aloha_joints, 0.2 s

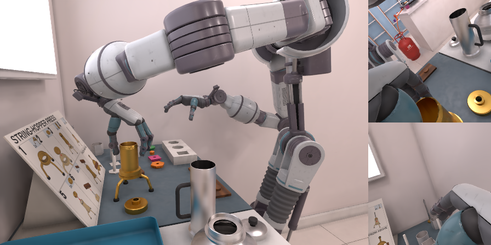R joints -12 18 -6 138 31 -40 42, 473 -79 1030, 38 76 -52, 92 -25 30, 119, tips 21 -14 152, 30 130 154, 6 130 155. L joints 76 52 -82 88 102 -108 -135, 558 349 967, 0 1 -100, 99 10 0, 67, tips 23 -14 153, 30 -103 155, 5 -100 154. Torso joints 568. Base. Camera 261 1010 1192, 16 -97 -19, -99 -17 -1
[1.322, 0.910, -1.437, 1.542, 1.788, -1.890, -2.364, 0.56, 0.023, -0.014, 0.153, 0.030, -0.103, 0.155, 0.005, -0.100, 0.154, -0.210, 0.313, -0.099, 2.403, 0.540, -0.702, 0.727, 1.00, 0.021, -0.014, 0.152, 0.030, 0.130, 0.154, 0.006, 0.130, 0.155, 0.568, 0.000, 0.000, 0.000]

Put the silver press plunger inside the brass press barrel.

[1.403, 0.919, -1.512, 1.555, 1.845, -1.876, -2.349, 0.58, 0.021, -0.013, 0.153, 0.030, -0.103, 0.154, 0.006, -0.103, 0.154, -0.213, 0.313, -0.099, 2.401, 0.542, -0.700, 0.727, 1.00, 0.021, -0.014, 0.152, 0.030, 0.130, 0.154, 0.006, 0.130, 0.155, 0.569, 0.000, 0.000, 0.000]
